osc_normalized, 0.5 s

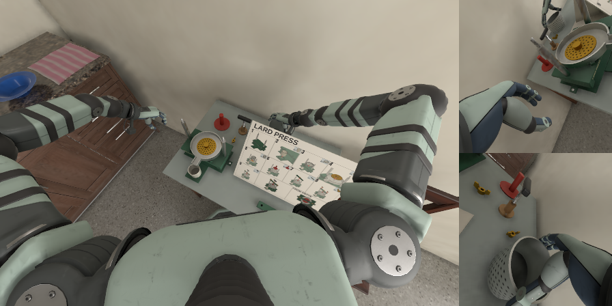R 541 -320 76, 0 1 -100, 91 41 1, 81, tips 13 -25 95, 18 100 98, 4 101 99, -10 102 95. L 572 247 172, 1 1 -100, -56 83 0, 34, tips 12 -16 105, 20 -63 106, 5 -62 105, -8 -34 55. Base. Head -8 64. Camera 117 -9 739, 43 -6 -90, -14 -99 0

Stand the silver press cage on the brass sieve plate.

[-0.002, -0.005, -0.015, 0.000, 0.000, 0.000, -1.00, 0.000, 0.001, 0.001, 0.000, -0.018, 0.009, 0.000, -0.052, 0.028, 0.001, -0.040, 0.024, 0.000, 0.000, 0.000, 0.000, 0.000, 0.000, 0.15, 0.000, 0.000, 0.000, 0.000, 0.000, 0.000, 0.000, 0.000, 0.000, 0.000, 0.000, 0.000, 0.000, 0.000, 0.000, 0.000, 0.000]
